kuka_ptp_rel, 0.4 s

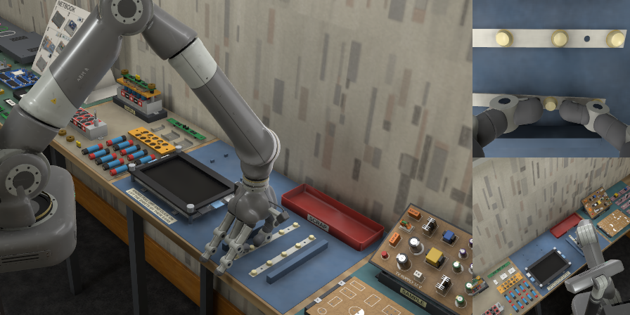R joints -21 37 -29 111 15 45 118, 565 -23 7, 0 0 -100, -90 -43 1, 16, tips 0 -21 158, 30 122 159, 0 18 160, -30 119 162. Torso joints 695. Base. Camera 222 -1080 899, 23 83 -50, 97 -25 3

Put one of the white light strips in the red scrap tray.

GRIP(8.8)
SET_thumb({thumb_x 0.0, thumb_y 5.2, thumb_z -0.3})
SET_middle({middle_x 0.0, middle_y -5.2, middle_z -0.4})
